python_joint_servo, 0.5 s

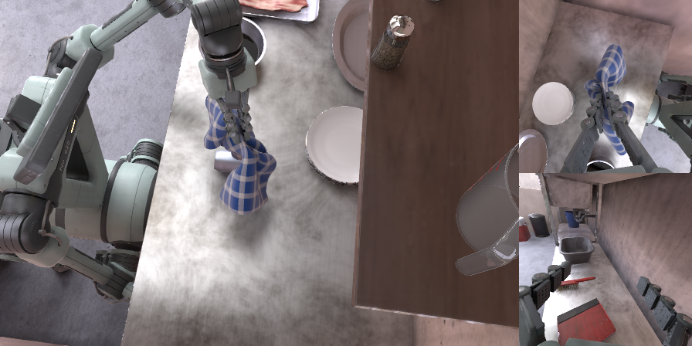R joints 21 6 22 88 71 -98 114, 605 -171 654, 35 88 -30, 91 -40 -10, 116. L joints 131 13 -75 57 -63 107 -1, 525 -17 1180, 19 -33 -93, -87 -49 -1, 6. Torso joints 194. Camera 578 -403 2013, -1 35 -94, 99 13 4
right.servo_j([0.362, 0.096, 0.390, 1.542, 1.234, -1.704, 1.991])
right.gripper.move(0.116)
left.servo_j([2.289, 0.228, -1.302, 0.997, -1.096, 1.874, -0.015])
left.gripper.move(0.006)
torso.move(0.194)

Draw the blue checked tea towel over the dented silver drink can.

right.servo_j([0.361, 0.096, 0.390, 1.544, 1.233, -1.704, 1.992])
left.servo_j([2.236, 0.443, -1.357, 1.322, -1.045, 1.786, 0.058])
left.gripper.move(0.004)
